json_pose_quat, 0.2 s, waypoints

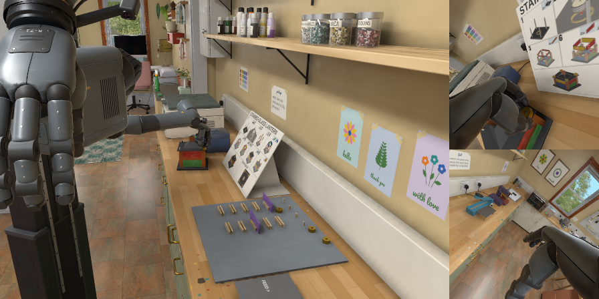R 480 -500 529, -1 0 -100, 50 -87 -1, 96, tips 17 -13 122, 29 106 123, 6 107 125, -18 107 121. L 111 742 123, 0 0 -100, -15 -99 0, 26, tips 16 -25 124, 25 -68 125, 6 -68 125, -13 -40 66. Base. Camera 740 -762 660, -31 89 -32, 94 33 0
{"right": {"position": [0.480, -0.500, 0.529], "rotation": [0.001, -0.966, -0.259, 0.005], "gripper": 0.096, "thumb": [0.017, -0.013, 0.122], "index": [0.029, 0.106, 0.123], "middle": [0.006, 0.107, 0.125], "ring": [-0.018, 0.107, 0.121]}, "left": {"position": [0.111, 0.742, 0.123], "rotation": [0.002, -0.997, 0.077, -0.001], "gripper": 0.026, "thumb": [0.016, -0.025, 0.124], "index": [0.025, -0.068, 0.125], "middle": [0.006, -0.068, 0.125], "ring": [-0.013, -0.040, 0.066]}, "base": [0.000, 0.000, 0.000]}

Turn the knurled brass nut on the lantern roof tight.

{"right": {"position": [0.478, -0.500, 0.529]}, "left": {"position": [0.112, 0.742, 0.123], "rotation": [0.002, -0.999, 0.040, -0.001], "thumb": [0.016, -0.026, 0.124], "index": [0.026, -0.068, 0.125]}}
